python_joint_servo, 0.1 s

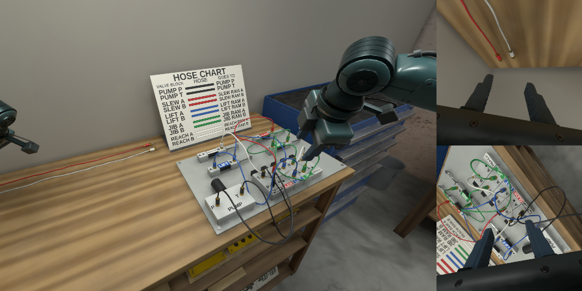R joints 103 52 -84 114 83 -90 -28, 482 -203 1096, 41 1 -91, -91 0 -41, 50. L joints 101 63 -108 67 56 -88 -83, 503 642 1015, -1 67 -74, -100 -2 -1, 50. Torso joints 397. Base. Head 0 34. Camera 118 0 1344, 83 0 -56, 0 -100 0
right.servo_j([1.805, 0.903, -1.475, 1.991, 1.446, -1.566, -0.484])
right.gripper.move(0.050)
left.servo_j([1.765, 1.104, -1.891, 1.173, 0.973, -1.534, -1.450])
left.gripper.move(0.050)
torso.move(0.397)
base.move(0.000, 0.000, 0.000)
head.move(0.000, 0.599)

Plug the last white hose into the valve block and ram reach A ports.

right.servo_j([1.798, 0.905, -1.479, 1.996, 1.438, -1.558, -0.480])
left.servo_j([1.691, 1.115, -1.943, 1.102, 0.875, -1.407, -1.433])
torso.move(0.402)
